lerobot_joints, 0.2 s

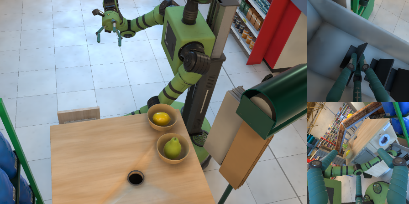R joints 40 27 -13 127 -87 75 0, 409 -12 598, 14 96 -23, 95 -20 -25, 102. L joints 24 -1 1 48 -17 -38 -114, 607 249 51, 57 17 -80, 71 -60 38, 8. Torso joints 535. Camera 570 1143 1469, -22 -64 -74, -97 24 9
{"right_j1.pos": 39.7, "right_j2.pos": 27.0, "right_j3.pos": -12.6, "right_j4.pos": 127.2, "right_j5.pos": -86.8, "right_j6.pos": 74.8, "right_j7.pos": 0.4, "right_grip.pos": 100, "left_j1.pos": 24.2, "left_j2.pos": -0.8, "left_j3.pos": 1.0, "left_j4.pos": 48.0, "left_j5.pos": -17.3, "left_j6.pos": -37.6, "left_j7.pos": -114.5, "left_grip.pos": 8, "t1.pos": 534.9}

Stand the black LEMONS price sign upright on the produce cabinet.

{"right_j1.pos": 39.7, "right_j2.pos": 27.0, "right_j3.pos": -12.6, "right_j4.pos": 127.2, "right_j5.pos": -86.8, "right_j6.pos": 74.8, "right_j7.pos": 0.4, "right_grip.pos": 100, "left_j1.pos": 23.0, "left_j2.pos": -0.8, "left_j3.pos": 0.9, "left_j4.pos": 51.4, "left_j5.pos": -16.4, "left_j6.pos": -39.9, "left_j7.pos": -115.4, "left_grip.pos": 0, "t1.pos": 534.8}
